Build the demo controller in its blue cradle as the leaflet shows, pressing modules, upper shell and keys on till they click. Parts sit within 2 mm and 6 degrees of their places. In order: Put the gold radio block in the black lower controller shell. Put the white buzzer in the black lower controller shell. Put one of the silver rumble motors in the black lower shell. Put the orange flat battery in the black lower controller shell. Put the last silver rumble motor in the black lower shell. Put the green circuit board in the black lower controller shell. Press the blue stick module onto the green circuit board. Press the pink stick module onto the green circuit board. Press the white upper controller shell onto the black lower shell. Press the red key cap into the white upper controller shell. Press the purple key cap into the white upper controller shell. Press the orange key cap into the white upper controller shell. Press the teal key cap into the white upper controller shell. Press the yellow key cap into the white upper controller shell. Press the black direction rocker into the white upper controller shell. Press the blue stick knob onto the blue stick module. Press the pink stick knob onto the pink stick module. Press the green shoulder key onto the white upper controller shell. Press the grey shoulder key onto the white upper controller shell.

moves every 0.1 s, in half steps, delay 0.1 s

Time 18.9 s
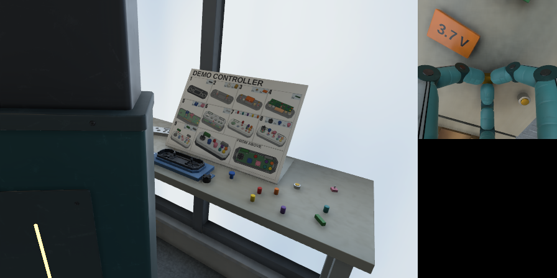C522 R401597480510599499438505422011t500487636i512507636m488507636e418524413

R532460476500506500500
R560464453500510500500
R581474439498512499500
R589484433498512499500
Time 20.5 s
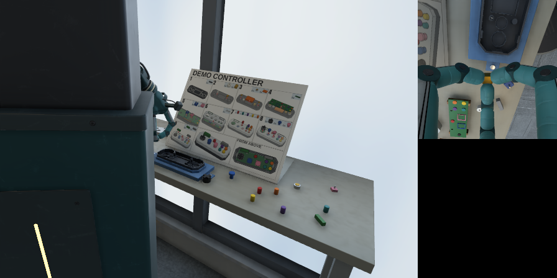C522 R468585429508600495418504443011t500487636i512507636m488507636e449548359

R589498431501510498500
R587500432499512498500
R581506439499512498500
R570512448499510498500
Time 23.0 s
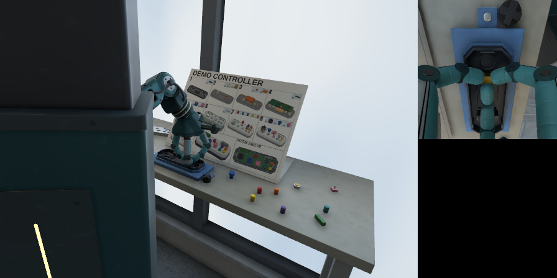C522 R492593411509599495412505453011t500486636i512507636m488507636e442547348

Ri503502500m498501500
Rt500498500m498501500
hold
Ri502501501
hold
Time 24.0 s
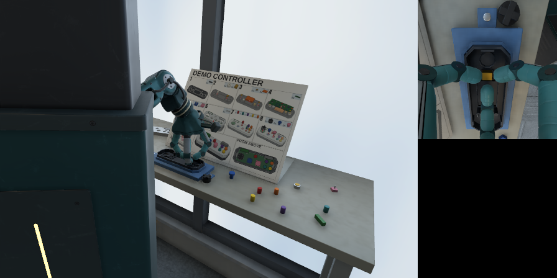C522 R492591411509599495412505453018t500483636i516509637m485509636e442547348

R500488500i499500500
Rt500500501
hold
hold
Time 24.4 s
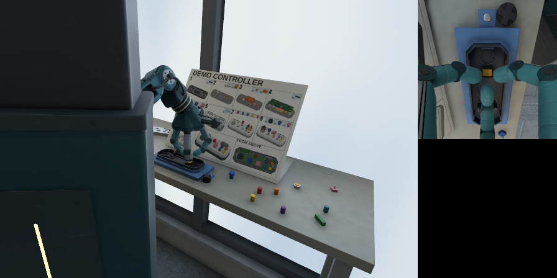C522 R492589411509599495412506453018t500483636i515509637m485509636e442547348

R499490502505516497500t500499500i501500500m499501501
R494480505511532497500
R489478509520546496500m499501500
R484482512528554496500
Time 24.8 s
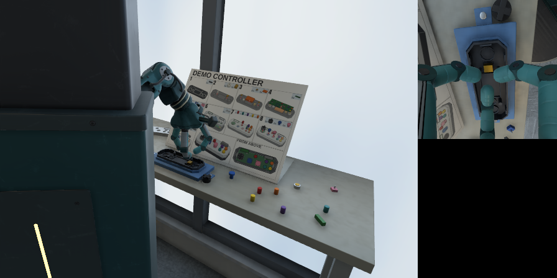C522 R491585412510599501405510471020t500482637i516509637m484509637e443547348

R481486513532558497500
R479490515535558500500
R476494516536556505500
R476498516538556507500
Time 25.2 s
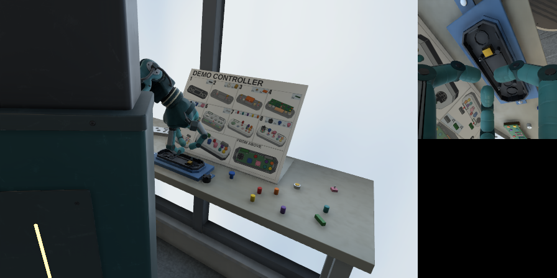C522 R487583416515597520402512515020t500482637i516509637m484509636e445546345

R476500516539554509500
R474502517538554513500
R474502517537554517500
R474502517536554519500
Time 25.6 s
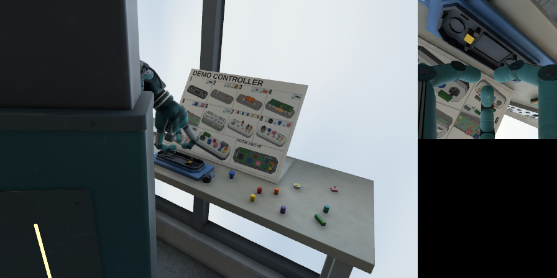C522 R482583419518591537412498548020t500482637i516509637m484509636e446546343

R474502517537554523500
R474502517536552525500
R476500516533552529500
R476500516530550532500
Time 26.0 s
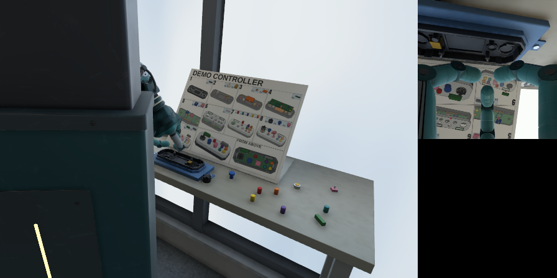C522 R477583423522583552439470573020t500482637i516509637m484509636e447546342

R476498516529550536500
R476498516527550537500
R476498516524550538500
R476498516522550540500
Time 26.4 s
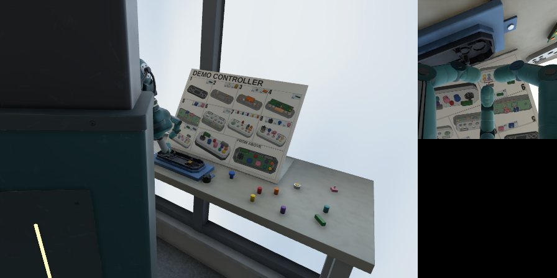C522 R472583426522577560479444580020t500482637i516509637m484509636e447546343

R476498516519548541500
R476498516517548542500
R476498516515548542500
R475498515512550543500
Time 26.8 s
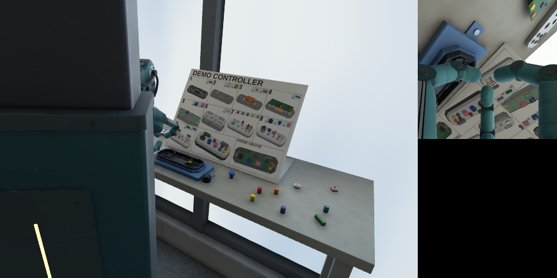C522 R467583430522575562524434571020t500482637i516509637m484509636e446546344

R475498515510550545500
R476498516508550544500
R476498518504550543500
R473498519500550542500
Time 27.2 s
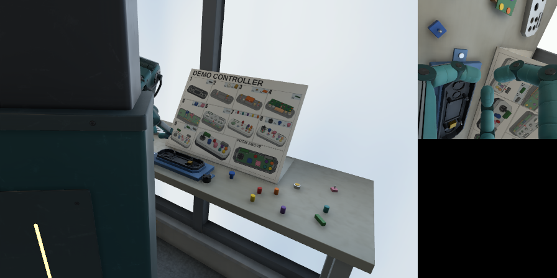C522 R462582433521578559566444550020t500482637i516509637m484509636e445547346

R473498519498550543500
R473500521496552543500
R473500521492554539500
R471502521489554536500
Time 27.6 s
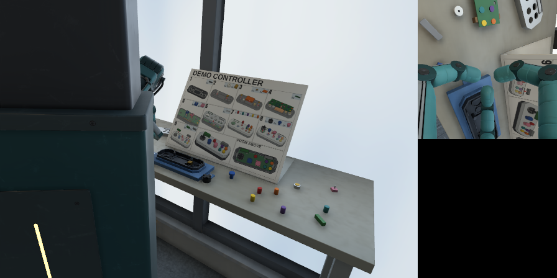C522 R456582437517585550593469521020t500482637i516509637m484509636e446547351

R470502522487554536500
R470504522486554533500
R470504524484556533500
R472506523481556530500
